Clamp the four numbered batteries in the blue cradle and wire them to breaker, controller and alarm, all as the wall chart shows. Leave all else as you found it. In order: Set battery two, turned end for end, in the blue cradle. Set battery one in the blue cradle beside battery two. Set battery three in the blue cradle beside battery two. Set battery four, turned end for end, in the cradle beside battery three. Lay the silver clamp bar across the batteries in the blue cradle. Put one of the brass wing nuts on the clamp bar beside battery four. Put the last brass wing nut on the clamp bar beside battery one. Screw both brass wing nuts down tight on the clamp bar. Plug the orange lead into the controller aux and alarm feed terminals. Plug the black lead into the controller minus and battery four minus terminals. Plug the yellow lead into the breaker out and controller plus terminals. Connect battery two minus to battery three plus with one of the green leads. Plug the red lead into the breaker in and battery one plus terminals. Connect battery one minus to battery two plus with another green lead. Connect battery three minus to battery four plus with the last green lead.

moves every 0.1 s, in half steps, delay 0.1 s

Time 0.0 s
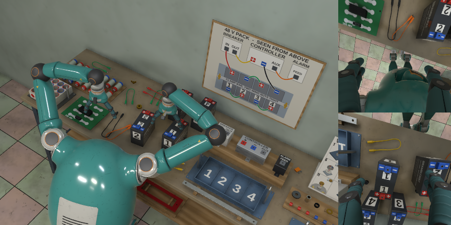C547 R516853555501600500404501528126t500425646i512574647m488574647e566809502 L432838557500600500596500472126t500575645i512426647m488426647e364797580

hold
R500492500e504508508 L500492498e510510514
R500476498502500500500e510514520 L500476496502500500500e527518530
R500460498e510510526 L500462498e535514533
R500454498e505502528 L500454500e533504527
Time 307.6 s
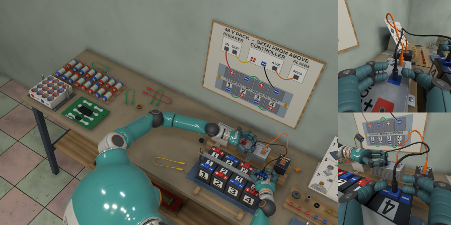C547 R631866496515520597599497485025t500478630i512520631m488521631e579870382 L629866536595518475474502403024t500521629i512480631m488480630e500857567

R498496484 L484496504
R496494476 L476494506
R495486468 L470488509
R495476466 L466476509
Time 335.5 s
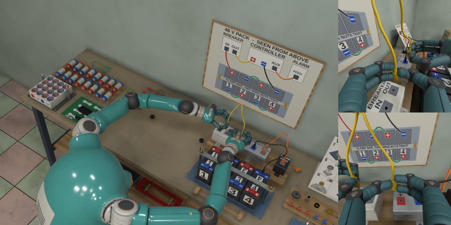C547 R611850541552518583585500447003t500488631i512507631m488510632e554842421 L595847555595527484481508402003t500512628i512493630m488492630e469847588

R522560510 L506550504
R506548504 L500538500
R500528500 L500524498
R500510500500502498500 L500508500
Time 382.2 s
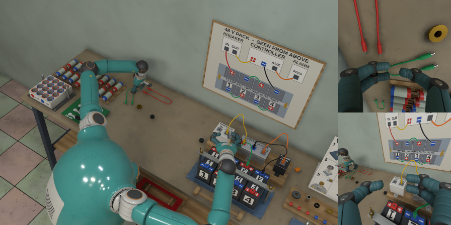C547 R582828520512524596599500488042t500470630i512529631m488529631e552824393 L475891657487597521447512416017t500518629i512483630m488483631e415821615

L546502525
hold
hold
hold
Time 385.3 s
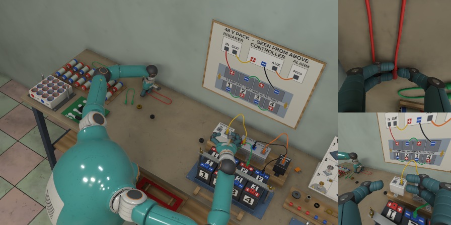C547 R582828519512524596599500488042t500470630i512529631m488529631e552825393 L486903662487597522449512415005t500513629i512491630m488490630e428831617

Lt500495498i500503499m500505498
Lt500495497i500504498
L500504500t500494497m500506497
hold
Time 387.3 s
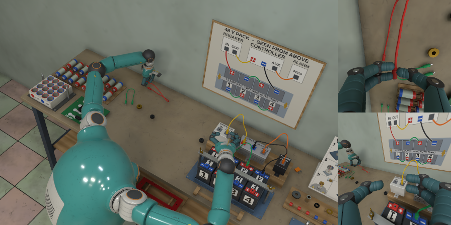C547 R581829521512524596599500488042t500470630i512529631m488529631e552825394 L489874657503599512450512414004t500512630i512492630m488490631e422820615

R500504502 L523380464477500466500
R498504504 L525382464477500466500t500484489i500512493m500515491
L523380464477502466500
R498502504 L523382464477502466500t500483488m500516491
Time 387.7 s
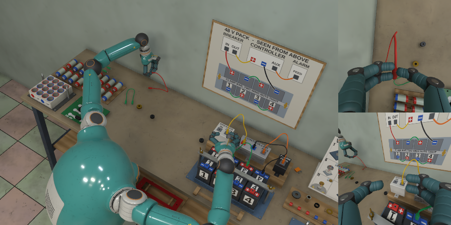C547 R581830522512524596599500488042t500470630i512529631m488529631e552825394 L495847648528596495452510413004t500512630i512492630m488490631e418815614

R500502504 L525382464477502466500i500513492
R498502504 L527384461477502466500t500482487m500517490e510480494
R498504504 L527386459475502464500e512480496
R498504504 L531390451475500462500t500481486i500514491
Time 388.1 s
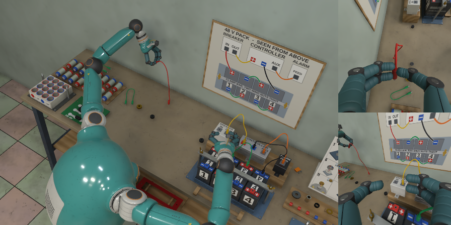C547 R580831522512524596599500488042t500470630i512529631m488529631e553825395 L501821639551583479452507412004t500512630i512492630m488490631e420811613

R498504506 L539398443473500462500m500518489
R498504506 L547408431473502460500
R498506504 L555422421473502458500t500480485i500515491
R498504504 L558438413473502460500
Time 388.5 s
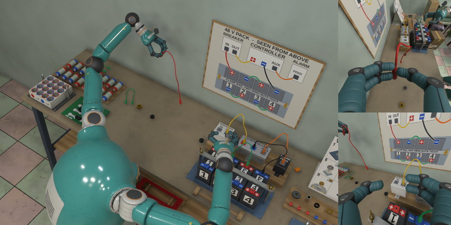C547 R580831524512524596599500488042t500470630i512529631m488529631e553825396 L509798626572560464453504412003t500512630i512493630m488490631e421810612

R498504506 L562452405475502460500t500479484i500516490m500519488
R498504506 L568466401479502466500
R498506506 L570480397484502474500t500478483i500516489m500520487e504504502
R498506508 L574490393490500484500e524502504
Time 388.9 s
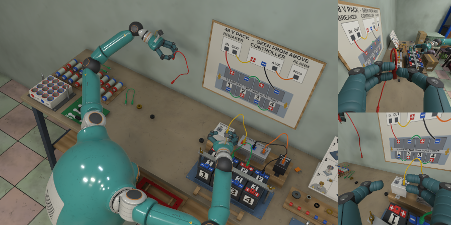C547 R579832525512524596599500488042t500470630i512529631m488529631e553825397 L523785606584531455453501412003t500512630i512493631m488490631e417812613

R496506508 L574492391496500492500t500477482i500517488m500521487e550496503
R498504506 L572494391
R498506506 L572494391t500477480i500518487m500522485
R498504506 L570492395
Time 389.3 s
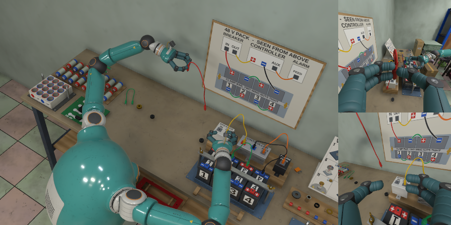C547 R579834526512524596599500488042t500470630i512529631m488529631e554825398 L539783582586523454452500412003t500511631i512493631m488490632e427811613

R496506506 L568494399t500477481i500517488m500521486
R496504506 L558496411t500476479i500519486m500523484
R498504506 L547496429t500478482i500517488m500521486
R498506508498502500500 L537496445t500481486i500514491m500518489e542478481
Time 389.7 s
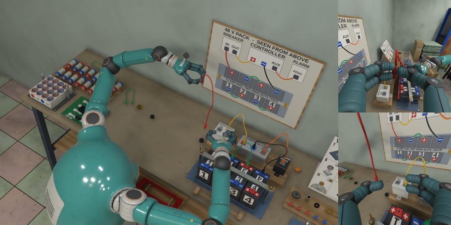C547 R578835528512524596599500488042t500470630i512529631m488529631e554824399 L554782560586523454452500412003t500511631i512493631m488490632e444807610

R496506508 L531498453
L521498466
R500504502
L502498498
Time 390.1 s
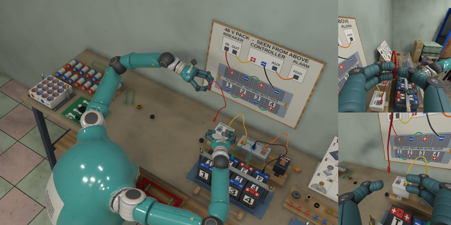C547 R578836529512525596599500487042t500470630i512529631m488529631e555823400 L561781550586523454452500412003t500512631i512493631m488490632e452804607

hold
R498500500
hold
hold
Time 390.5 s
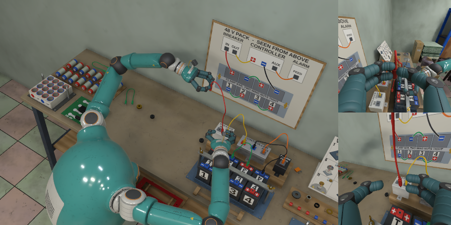C547 R578836529512524596599500487042t500470630i512529631m488529631e555823400 L561781549586523454452500412003t500512631i512493631m488490632e453804606

hold
hold
hold
R502500500
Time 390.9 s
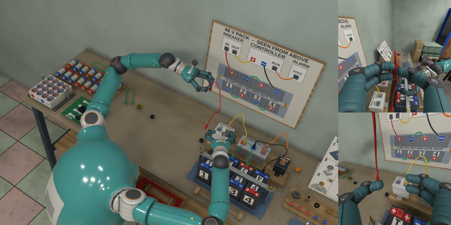C547 R578836529512524596599500487042t500470630i512529631m488529631e555823400 L561781549586523454452500412003t500512631i512493631m488490632e453804606

hold
hold
hold
hold
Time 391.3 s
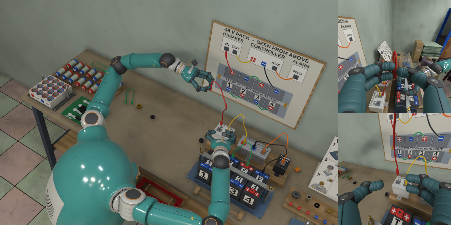C547 R578836529513524596599500487042t500470630i512529631m488529631e555823400 L561781549586523454452500412003t500512631i512493631m488490632e453804607

R500500498
hold
hold
hold
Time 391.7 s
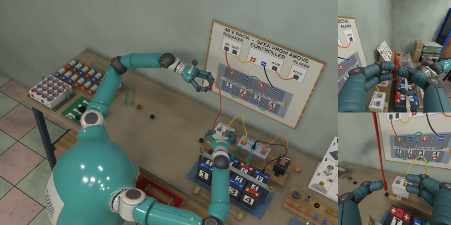C547 R578836529513524596599500487042t500470630i512529631m488529631e555823400 L561781549586523454452500412003t500512631i512493631m488490632e453804607

hold
hold
hold
hold
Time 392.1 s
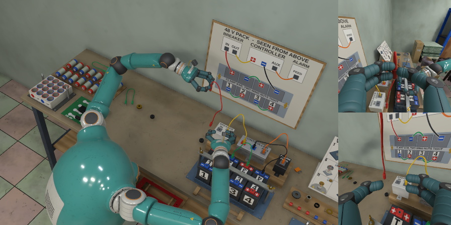C547 R578836529513524596599500487042t500470630i512529631m488529631e555823400 L561781549586523454452500412003t500512631i512493631m488490632e453804607

hold
hold
hold
hold
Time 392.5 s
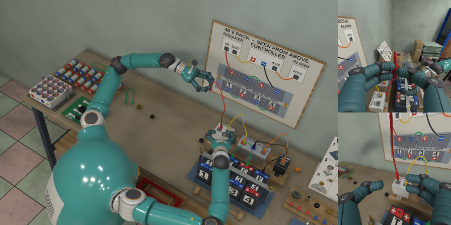C547 R578836529513524596599500487042t500470630i512529631m488529631e555823400 L561781549586523454452500412003t500512631i512493631m488490632e453804607

hold
hold
hold
hold
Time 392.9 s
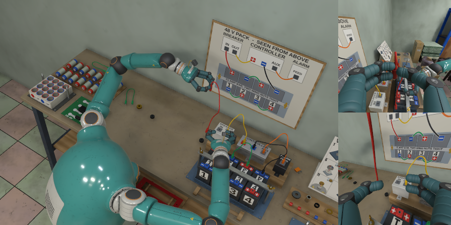C547 R578836529513524596599500487042t500470630i512529631m488529631e555823400 L561781549586523454452500412003t500512631i512493631m488490632e453804607

hold
hold
hold
hold
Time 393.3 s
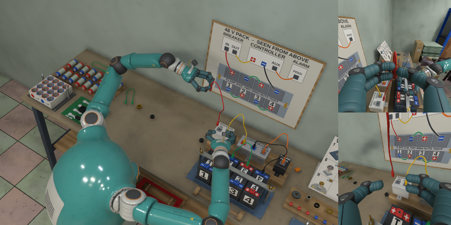C547 R578836529513524596599500487042t500470630i512529631m488529631e555823400 L561781549586523454452500412003t500512631i512493631m488490632e453804607

hold
hold
hold
hold
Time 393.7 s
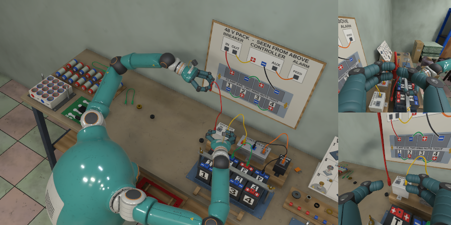C547 R578836529513524596599500487042t500470630i512529631m488529631e555823400 L561781549586523454452500412003t500512631i512493631m488490632e453804607

hold
hold
hold
hold
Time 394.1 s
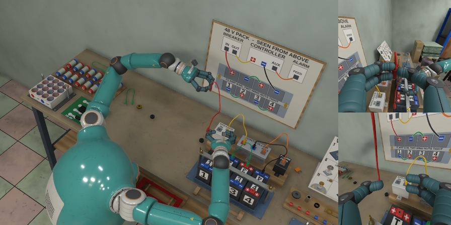C547 R578836529513524596599500487042t500470630i512529631m488529631e555823400 L561781549586523454452500412003t500512631i512493631m488490632e453804607

hold
hold
hold
hold
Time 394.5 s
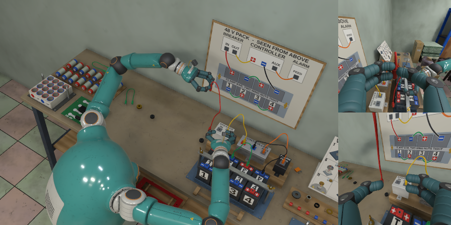C547 R578836529513524596599500487042t500470630i512529631m488529631e555823400 L561781549586523454452500412003t500512631i512493631m488490632e453804607

hold
hold
hold
hold
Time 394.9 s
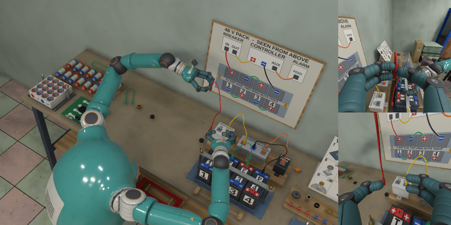C547 R578836529513524596599500487042t500470630i512529631m488529631e555823400 L561781549586523454452500412003t500512631i512493631m488490632e453804607

hold
hold
hold
hold
